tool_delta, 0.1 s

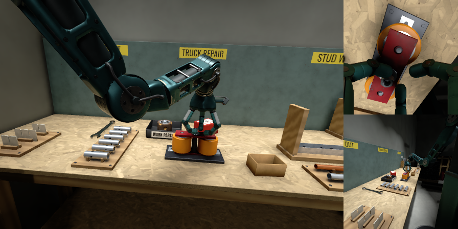R 115 234 569, 0 100 0, -21 0 -98, 30, tips 0 -23 136, 20 12 136, -20 12 136. Base. Camera 335, 1 28 96, 100 -4 0

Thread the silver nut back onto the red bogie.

R501487500500500497499t500502499i500500500m500500500
